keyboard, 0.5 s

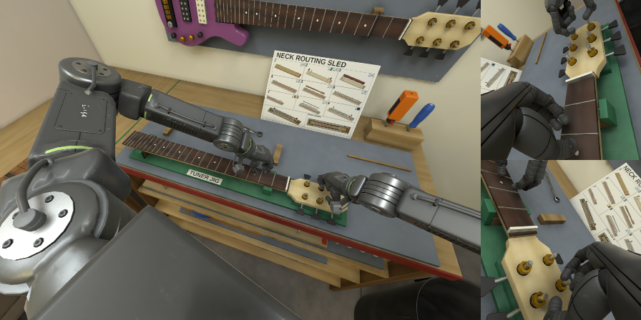R 252 516 269, 0 100 0, -17 0 99, 13, tips 14 22 90, 15 58 92, 5 36 62, -8 33 56, -18 32 50. L 67 520 357, 0 100 0, -97 0 -23, 19, tips 13 -23 104, 18 -55 105, 3 -56 105, -10 -56 102, -23 -58 92. Base. Head 33 52. Camera 617, 0 79 61, 100 0 0

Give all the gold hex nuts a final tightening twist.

R> s2 L> x1
